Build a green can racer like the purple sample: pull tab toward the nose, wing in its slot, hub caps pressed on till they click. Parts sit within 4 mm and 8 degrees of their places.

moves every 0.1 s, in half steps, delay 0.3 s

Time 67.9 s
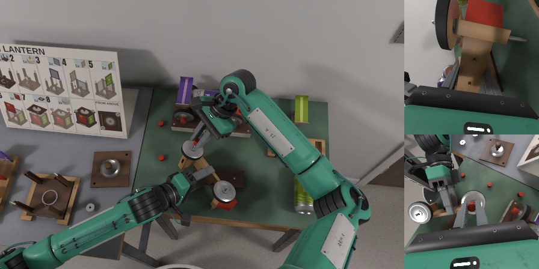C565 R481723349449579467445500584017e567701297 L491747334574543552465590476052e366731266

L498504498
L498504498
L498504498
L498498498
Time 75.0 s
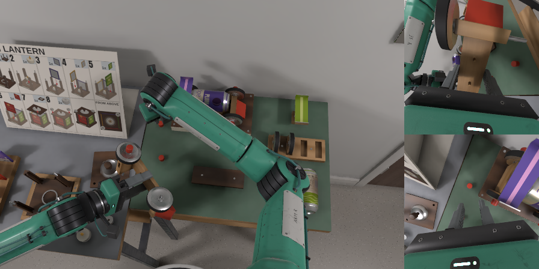C565 R454734375490597520592501540031e535704312 L449722323574543552465590475052e325713256

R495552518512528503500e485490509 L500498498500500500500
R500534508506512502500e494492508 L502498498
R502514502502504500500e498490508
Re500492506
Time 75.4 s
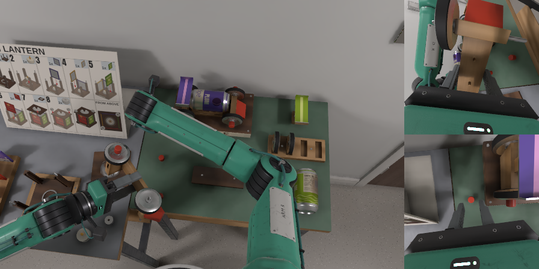C565 R450747380503594535600498495031e529702315 L444720322574542552465591475052e320709254

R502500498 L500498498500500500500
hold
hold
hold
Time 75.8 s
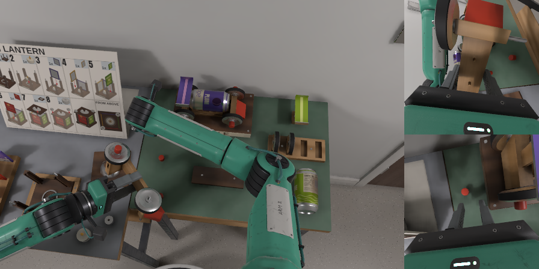C565 R449752382505593537599499489031e528700316 L444720322574543552465590475052e320709254

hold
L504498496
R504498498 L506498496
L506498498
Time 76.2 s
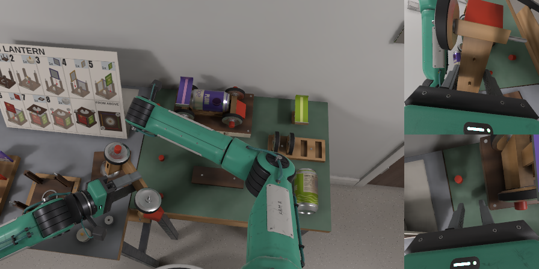C565 R449752382505593537599499489031e529700316 L444720322574543552465590475052e320708255

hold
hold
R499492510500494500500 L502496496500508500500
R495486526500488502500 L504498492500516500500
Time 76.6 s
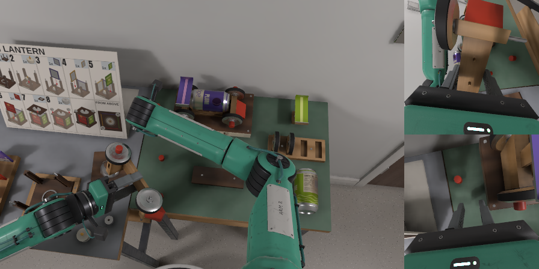C565 R450752382505593537599499489031e529700316 L445720322574543552465590475052e321709255

R489484547500478502500 L504500492500522500500
R485488561500470500500 L504498492502524500500
R487496559502474500500 L500496496500516500500
R489506545502480502500 L500496496500508498500
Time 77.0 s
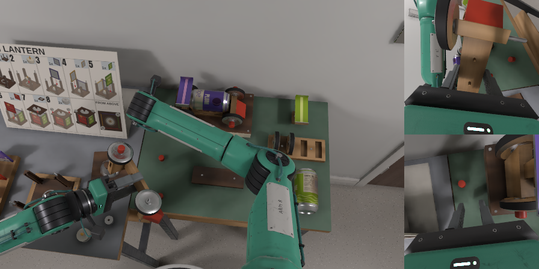C565 R449751386502593537600500496031e528699317 L445720321578543546463590478052e319706257

R495506524502488502500
R500502508
hold
R502500498
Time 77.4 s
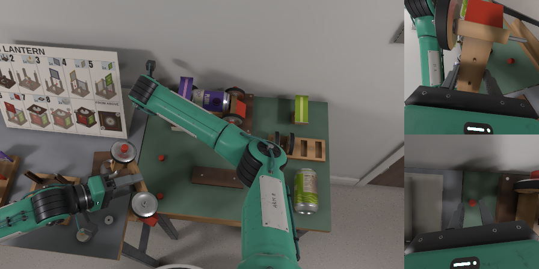C565 R445751398495593537599500514031e523694321 L445720321583542537462591482052e315697263

R502500498500498500500
hold
hold
R504508498
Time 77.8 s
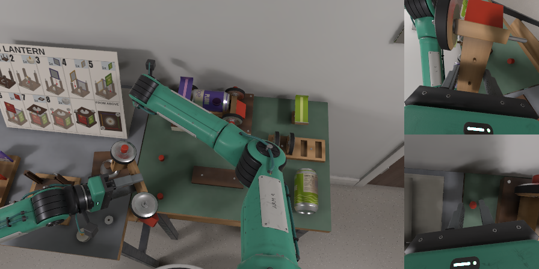C565 R445752399495593537599500515031e523694321 L445720321583542537462591482052e315697263

R504518498500502500500
R502524498
R502524498
R502518498
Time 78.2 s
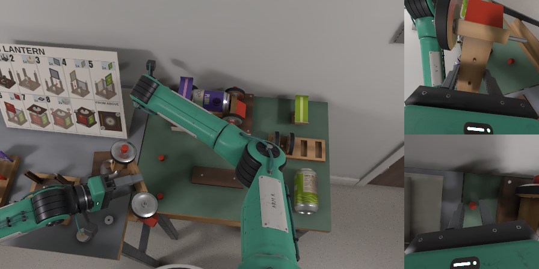C565 R445752399494593537599500515031e523694321 L445720321583542537462591482052e315697263

R502508498
hold
hold
R500498498500500500468
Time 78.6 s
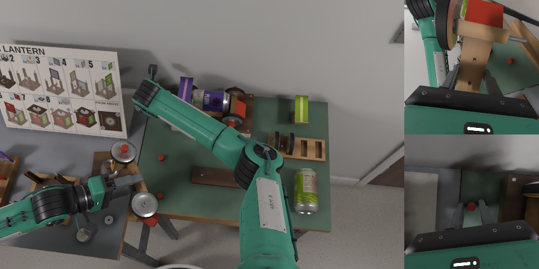C565 R446758399495593537599500514031e521696320 L445720321583542537462591482052e315697263

hold
hold
hold
hold
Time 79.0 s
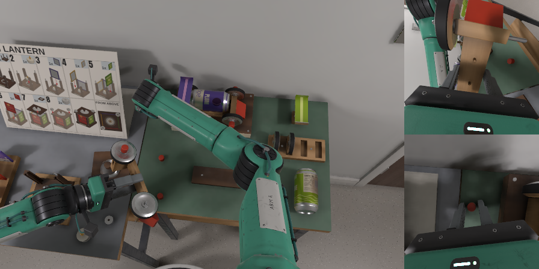C565 R446758399495593537599500514018e521696320 L445720321583542537462591482052e315697263

hold
R502484496 L522494501500504500500
R504468494 L546488507500508500500
R511448489500498502500 L573484512500510500500
R517430481500494502500 L591482515500514500500e568510582
R528418471498488502500 L601482518502516498500e575500590
